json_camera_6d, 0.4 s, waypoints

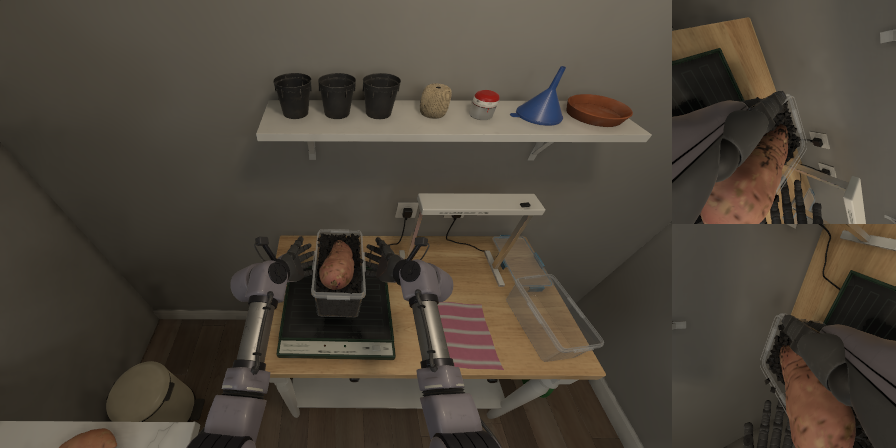R 54 66 792, -93 -30 21, 19 10 98, 31, tips 56 104 74, 30 143 97, 5 156 98, -20 145 97, -45 123 84. L -32 63 793, 92 -31 25, 23 -10 -97, 30, tips 55 -104 75, 30 -143 97, 5 -154 101, -20 -145 97, -44 -122 85. Base. Head 0 46. Camera 1793, 0 -69 -72
{"right": {"position": [0.054, 0.066, 0.792], "rotation": [0.318, -0.948, 0.030, 0.192, 0.096, 0.977], "gripper": 0.031, "thumb": [0.056, 0.104, 0.074], "index": [0.030, 0.143, 0.097], "middle": [0.005, 0.156, 0.098], "ring": [-0.020, 0.145, 0.097], "little": [-0.045, 0.123, 0.084]}, "left": {"position": [-0.032, 0.063, 0.793], "rotation": [-0.327, -0.945, 0.016, 0.233, -0.097, -0.968], "gripper": 0.030, "thumb": [0.055, -0.104, 0.075], "index": [0.030, -0.143, 0.097], "middle": [0.005, -0.154, 0.101], "ring": [-0.020, -0.145, 0.097], "little": [-0.044, -0.122, 0.085]}, "base": [0.000, 0.000, 0.000], "head": [0.001, 0.803]}

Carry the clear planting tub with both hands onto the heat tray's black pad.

{"right": {"position": [0.030, 0.052, 0.780], "rotation": [0.350, -0.935, 0.053, 0.076, 0.084, 0.994], "gripper": 0.016, "thumb": [0.056, 0.104, 0.074], "index": [0.030, 0.143, 0.097], "middle": [0.005, 0.126, 0.124], "ring": [-0.017, 0.124, 0.115], "little": [-0.042, 0.118, 0.089]}, "left": {"position": [-0.008, 0.050, 0.782], "rotation": [-0.370, -0.928, 0.041, 0.121, -0.092, -0.988], "gripper": 0.015, "thumb": [0.056, -0.104, 0.074], "index": [0.030, -0.143, 0.097], "middle": [0.005, -0.129, 0.121], "ring": [-0.017, -0.127, 0.113], "little": [-0.041, -0.114, 0.093]}, "base": [0.009, 0.005, -0.006], "head": [0.001, 0.803]}
